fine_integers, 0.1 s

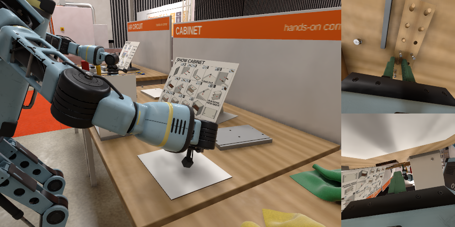R 481 -373 824, 3 94 -35, -100 3 0, 0. L 488 376 797, 1 0 -100, 0 -100 0, 20. Base. Camera 149 -986 1139, 45 83 -33, 88 -48 1
48095,-37270,82447,-14403,14789,9985,0,48796,37616,79723,-31379,-14,-167,2000,0,0,0

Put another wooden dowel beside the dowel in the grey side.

48091,-37275,82438,-14403,14792,9986,0,48838,37705,79523,-31381,-11,-163,2000,4,4,1
